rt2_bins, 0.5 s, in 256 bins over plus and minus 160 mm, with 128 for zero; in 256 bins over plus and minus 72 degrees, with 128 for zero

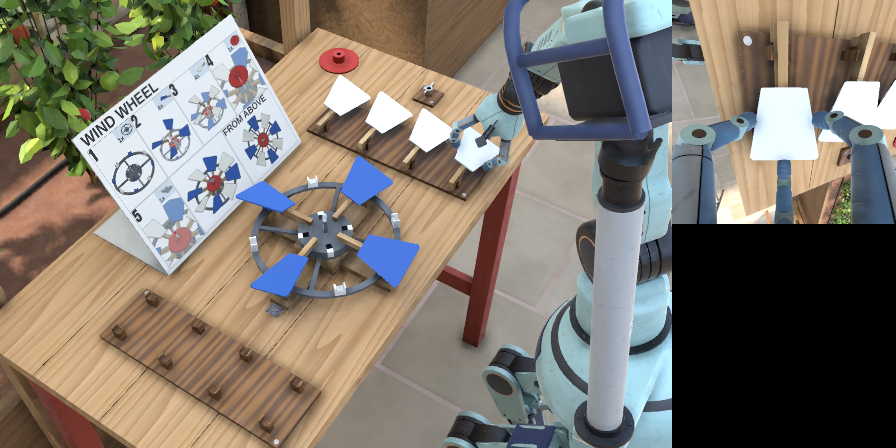R 309 -209 47, 35 -3 -94, 81 -50 31, 69, tips 0 -43 147, 37 22 147, -37 21 146. Base. Camera -113 916 1157, 37 -54 -75, -84 -55 -2

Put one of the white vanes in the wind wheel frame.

0 132 128 157 129 128 129 157 128 128 128 128 128 128 128 128 128 128 128 128
